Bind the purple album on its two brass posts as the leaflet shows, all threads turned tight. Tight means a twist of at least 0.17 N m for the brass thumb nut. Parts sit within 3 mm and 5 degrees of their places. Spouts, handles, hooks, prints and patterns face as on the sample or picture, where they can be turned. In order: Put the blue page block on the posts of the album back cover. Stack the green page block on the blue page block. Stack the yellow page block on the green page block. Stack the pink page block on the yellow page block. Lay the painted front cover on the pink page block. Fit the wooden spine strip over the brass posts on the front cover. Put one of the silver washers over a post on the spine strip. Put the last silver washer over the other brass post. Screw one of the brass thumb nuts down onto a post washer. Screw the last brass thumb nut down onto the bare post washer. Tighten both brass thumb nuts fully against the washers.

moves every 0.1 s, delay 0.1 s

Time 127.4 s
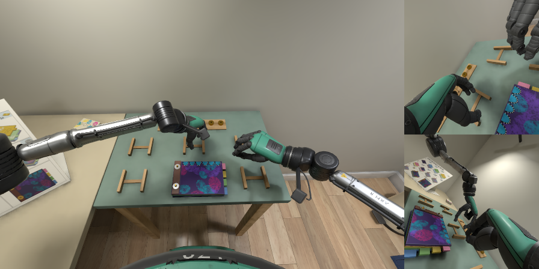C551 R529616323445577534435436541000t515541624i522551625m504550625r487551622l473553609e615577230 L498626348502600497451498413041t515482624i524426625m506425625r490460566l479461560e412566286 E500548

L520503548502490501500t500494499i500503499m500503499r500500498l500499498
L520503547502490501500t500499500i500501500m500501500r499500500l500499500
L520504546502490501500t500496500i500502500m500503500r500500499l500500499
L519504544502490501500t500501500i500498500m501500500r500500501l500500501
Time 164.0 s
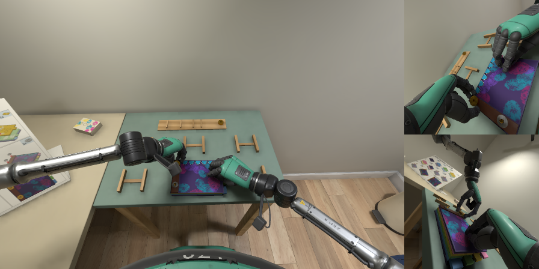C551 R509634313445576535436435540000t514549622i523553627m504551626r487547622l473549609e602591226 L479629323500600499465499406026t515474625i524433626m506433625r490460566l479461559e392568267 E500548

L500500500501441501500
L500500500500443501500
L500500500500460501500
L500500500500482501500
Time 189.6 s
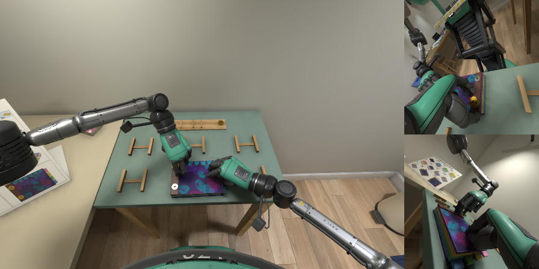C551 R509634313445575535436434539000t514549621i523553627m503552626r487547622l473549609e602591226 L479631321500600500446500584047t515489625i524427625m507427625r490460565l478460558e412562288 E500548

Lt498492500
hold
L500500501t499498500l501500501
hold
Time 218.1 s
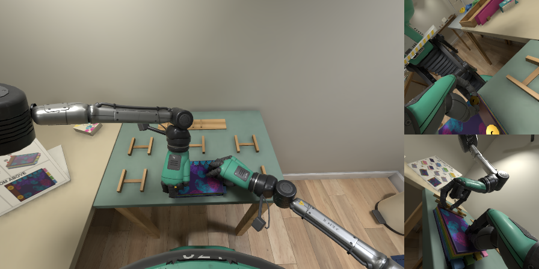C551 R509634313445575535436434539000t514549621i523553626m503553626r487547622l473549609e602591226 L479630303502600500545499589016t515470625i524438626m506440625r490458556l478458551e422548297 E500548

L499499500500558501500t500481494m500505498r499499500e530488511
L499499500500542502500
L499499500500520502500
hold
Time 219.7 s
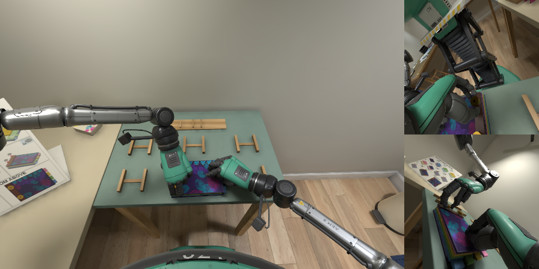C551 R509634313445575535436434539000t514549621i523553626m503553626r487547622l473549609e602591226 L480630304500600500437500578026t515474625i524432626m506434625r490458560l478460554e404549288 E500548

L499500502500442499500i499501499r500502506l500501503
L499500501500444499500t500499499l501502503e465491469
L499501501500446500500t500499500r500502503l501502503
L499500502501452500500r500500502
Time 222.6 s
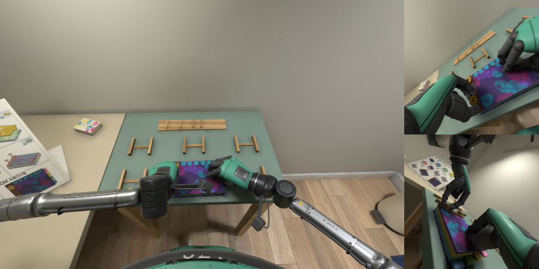C551 R509634313445575535436434539000t514549621i523553626m503553626r487547622l473549609e602591226 L479630304499600500491500400017t516469624i523436624m506439624r490460564l479461558e393571265 E500548

L501500503499559499500t501483495r500500497l501499497
L501501502500557499500e479462496
L501500502500551499500r500500497l501499498
L501500502499545498500t500484495r500499497l500500498
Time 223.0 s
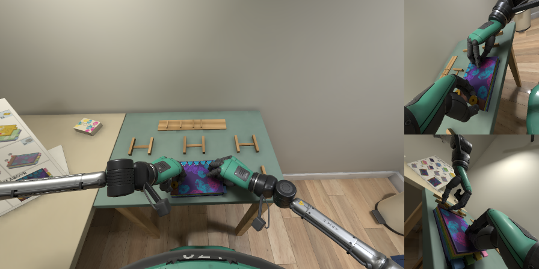C551 R509634313445575535436434539000t514549621i523553626m503553626r487547622l473549609e602591226 L479630304499600500423499436016t516469624i523436624m506439624r490460561l479460555e384556263 E500548

L502500502499541499500e503478517
L502500502500539499500r500499497l500500498
L502500502500538499500
L502501502499540500500
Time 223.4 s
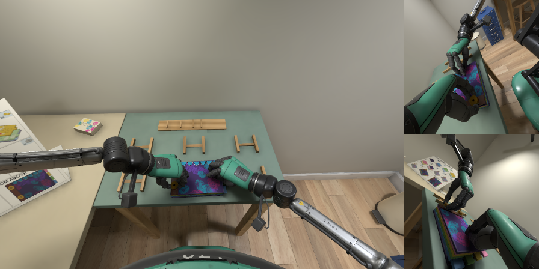C551 R509634313445575535436434539000t514549621i523553626m503553626r487547622l473549609e602591226 L479630304500600501401500486016t515469624i523437624m506439624r490459558l479460552e386549269 E500548

L502501502499546500500r500499499l500499499
L503500501499552500500
L503500500499556499500e532508532
L502500500499558500500r500499499l500499499
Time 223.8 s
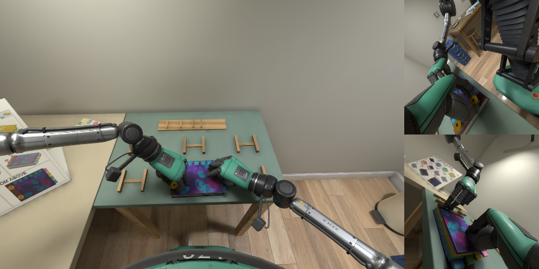C551 R509634313445575535436434539000t514549621i523553626m503553626r487547622l473549609e602591226 L480630304500600501415500553016t516469624i523437624m506439624r490458557l478459551e395552280 E500548

L502500499499559500500
L502500499499559501500e544502531
L502500499499559501500
L501499499500559501500
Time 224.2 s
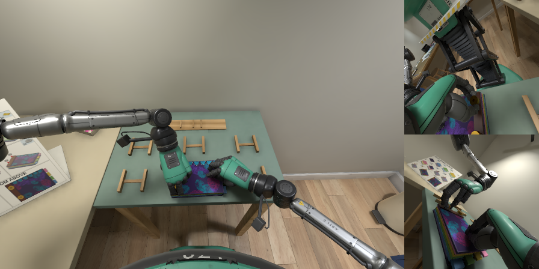C551 R509634313445575535436434539000t514549621i523553626m503553626r487547622l473549609e602591226 L480630304501600501481500598016t516469624i523437625m506439624r490457556l478458551e411553291 E500548

L500499499500559501500e540491521
L500499499500558502500t498484494
L500499499500558502500e533488514
L499499499500555502500
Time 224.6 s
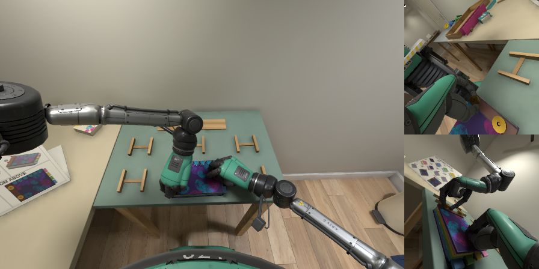C551 R508634313445575535436434539000t514549621i523553626m503553626r487547622l473549609e601591226 L480630303502600500558499581016t515469624i523436625m506439624r490457556l478458551e425549298 E500548

L499499500500536501500
L499499500500515501500
hold
hold
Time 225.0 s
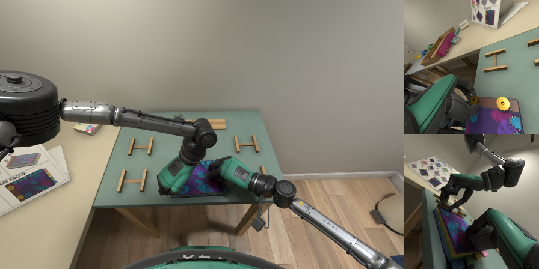C551 R509634313445575535436434539000t514549621i523553626m503553626r487547622l473549609e602591226 L479630303501600500581499559016t514469624i523436625m506439624r490457556l478458551e429547299 E500548

Lt500488497i500505499m500503499
L500498500500496501500t500496499i500502500m500501500
L500498500500477501500t500501500i500499500m500499500e493501498
L500499501500457500500t500501500i499498500m500499500
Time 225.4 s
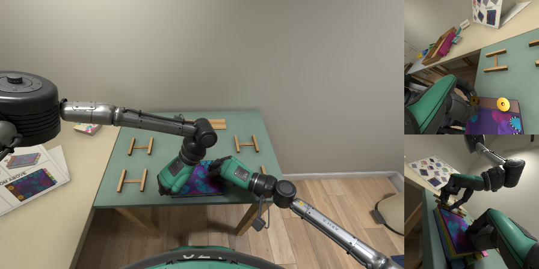C551 R508634313445575535436434539000t514549621i523553626m503553627r487547622l473549609e601591226 L480630303501600500573500568017t514470624i524436625m506439625r490457556l478458551e428548299 E500548

L500500502500445500500t500502500i500498500m500498500
L499501502500442500500t501501500e468508487
L499501502500442500500
L500500502500442500500i500501500e461503481
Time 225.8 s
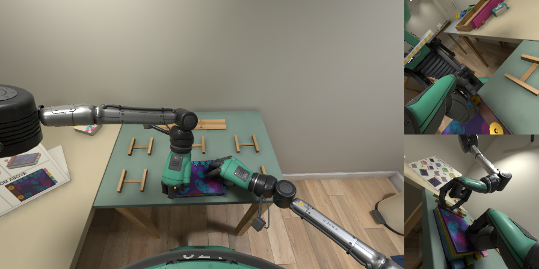C551 R509634313445575535436434539000t514549621i523553626m503553626r487547622l473549609e601591226 L480630303501600501504499600022t514472624i524434625m506437625r490457556l478458551e416551295 E500548

L499501502500442500500i500502500
L499501502500442500500e457499473
L498501501500442500500
L499500501500442499500
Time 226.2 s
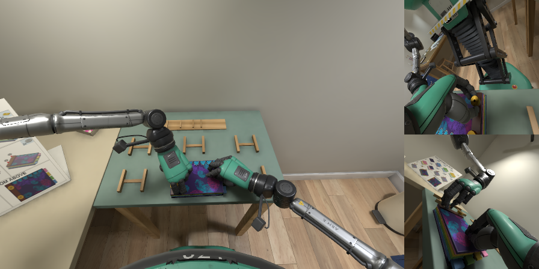C551 R509634313445575535436434539000t514549621i523553626m503553626r487547622l473549609e602591226 L480630304499600500423499563021t514472624i524436625m506437625r490457556l478458551e400550284 E500548

L499500501500444499500e465492468
L499501501500446500500
L499501501500451500500t501498499
L500500501500456499500
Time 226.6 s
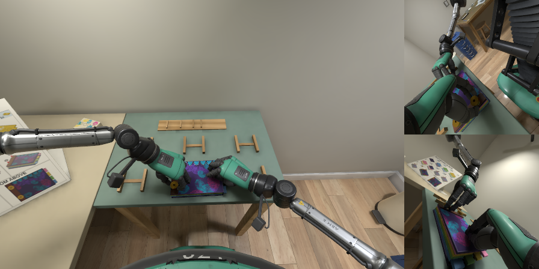C551 R509634313445575535436434539000t514549621i523553626m503553626r487547622l473549609e602591226 L479630304499600500400499495021t514472624i524436625m506437625r490457556l478458551e388547273 E500548

L500499500500460499500t500499500e486510476
L500500499500460499500t500499500e489526471
L500501500501458500500e493535469
L499501501501455501500
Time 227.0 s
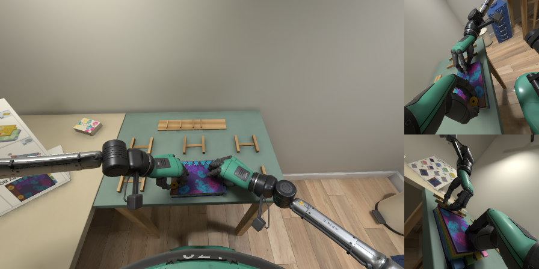C551 R509634313445575535436434539000t514549621i523553626m503553626r487547622l473549609e602591226 L479630304501600499414500448021t514472624i524436625m506436625r490457556l478458551e383555263 E500548

L499500502501450501500
L500500502501444501500
L500499502501441501500
L499499501501441501500m500501499
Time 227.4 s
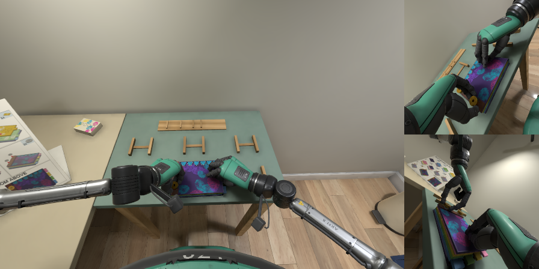C551 R509634313445575535436434539000t514549621i523553626m503553627r487547622l473549609e601591226 L479630304501600499473499404021t514472624i524436625m506436625r490457556l478458551e389569261 E500548

L499500501501442501500
L499500500501448501500e544540510
L500500500500468502500
hold
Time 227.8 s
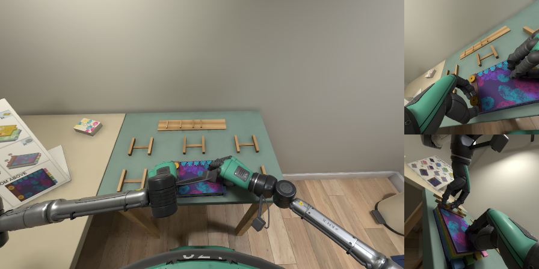C551 R508634313445575535436434539000t514549621i523553626m503553627r487547622l473549609e601591226 L479629303502600500539500408021t514472624i524436625m506436625r490457556l478458551e403584264 E500548

Lm500501500
Li499500499
L500500501500500500500
L500500501t501500501i500499500m500500501r500502505l501502504
L500501501t501497501i500497501m500501501r500502510l501503509
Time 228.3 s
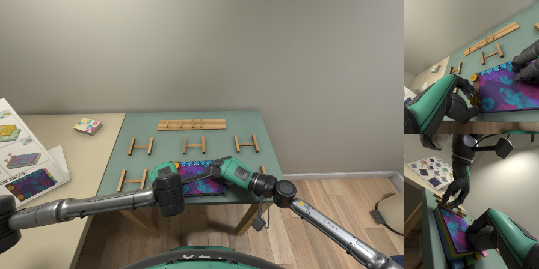C551 R509634313445575535436434539000t514549621i523553626m503553627r487547622l473549609e602591226 L479630303501600500540500408021t514472624i523435624m506436625r490457556l478458551e405584264 E500548

L499502501t501496501m500499501
Lt500495500m500499500
L499501502500501500500t501496499i500502500m500502499
L500501503500516500500t501492497i500504499m500505498r500500498l500499499
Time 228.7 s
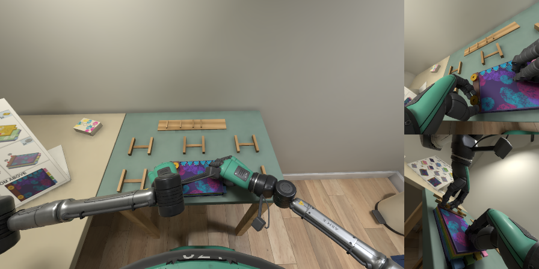C551 R509634313445575535436434539000t514549621i523553626m503553627r487547622l473549609e602591226 L479630303501600500540500408021t515470625i523432625m506436626r490459566l479461559e404584264 E500548

L500501503500538500500t501487495i500507498m500507497r500500497l501500497
L499500503500553500500t501483494i499507498m500508497
L500500503500558500500r500500497l501500497e458453490
L500500503499559500500t501483495r500500497
